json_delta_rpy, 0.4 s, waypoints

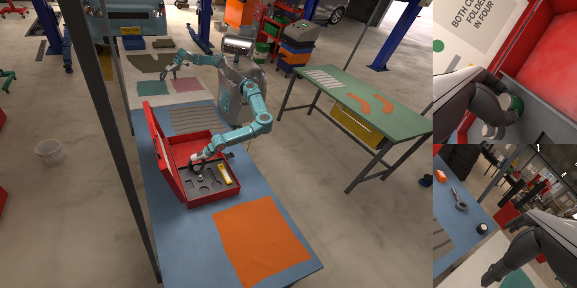R 500 -290 218, 17 5 -98, 95 26 18, 96, tips 15 -12 123, 21 106 124, 4 106 125. L 531 531 84, 6 10 -99, -97 26 -3, 36, tips 14 -18 124, 21 -68 126, 4 -70 125. Base. Camera 795 1274 1030, -33 -65 -68, -93 37 9

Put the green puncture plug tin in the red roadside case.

{"right": {"position": {"x": 0.3, "y": 0.3, "z": -0.1}, "rotation": {"roll": 0.0, "pitch": -0.1, "yaw": 0.0}, "thumb": {"thumb_x": -0.1, "thumb_y": 0.1, "thumb_z": 0.0}, "index": {"index_x": 0.0, "index_y": -0.1, "index_z": 0.0}, "middle": {"middle_x": 0.0, "middle_y": -0.1, "middle_z": 0.0}}, "left": {"position": {"x": -0.1, "y": 0.1, "z": -1.2}, "rotation": {"roll": 0.0, "pitch": 0.2, "yaw": 0.0}, "grip": 0.46, "thumb": {"thumb_x": 0.0, "thumb_y": 5.2, "thumb_z": -0.1}, "index": {"index_x": 0.1, "index_y": -6.6, "index_z": -0.1}, "middle": {"middle_x": 0.0, "middle_y": -6.0, "middle_z": 0.0}}}
